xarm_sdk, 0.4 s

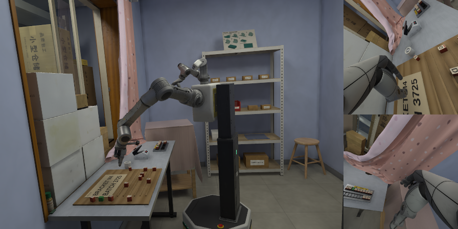R 407 -240 484, 0 0 -100, 100 0 0, 104, tips 9 -10 133, 25 112 135, 7 113 135, -11 113 131. L 432 637 115, 19 17 -97, -69 73 -1, 16, tips 15 -28 134, 16 -74 135, 7 -47 80, -11 -43 71. Base. Camera -474 1725 598, 43 -89 -14, -90 -42 -7
right.set_servo_cartesian([406.6, -239.6, 483.7, -179.9, 0.1, 90.0])
right.set_gripper_position(850)
right.move_thumb(8.8, -10.0, 133.1)
right.move_index(24.9, 112.3, 134.9)
right.move_middle(6.5, 112.7, 135.3)
right.move_ring(-11.4, 113.1, 131.3)
left.set_servo_cartesian([432.0, 636.7, 115.2, -179.5, 14.5, -136.5])
left.set_gripper_position(129)
left.move_thumb(14.9, -28.2, 133.7)
left.move_index(16.4, -73.6, 135.4)
left.move_middle(6.7, -46.7, 80.2)
left.move_ring(-10.6, -43.4, 71.0)
base.move(0.0, 0.0, 0.0)

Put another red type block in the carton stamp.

right.move_thumb(8.8, -9.9, 133.1)
left.set_servo_cartesian([419.8, 762.1, 108.2, -180.0, 14.6, -118.5])
left.set_gripper_position(133)
left.move_thumb(14.5, -28.8, 133.7)
left.move_index(16.2, -73.3, 135.4)
left.move_middle(6.6, -46.8, 80.5)
left.move_ring(-10.6, -43.4, 71.1)
base.move(0.1, 0.0, 0.0)
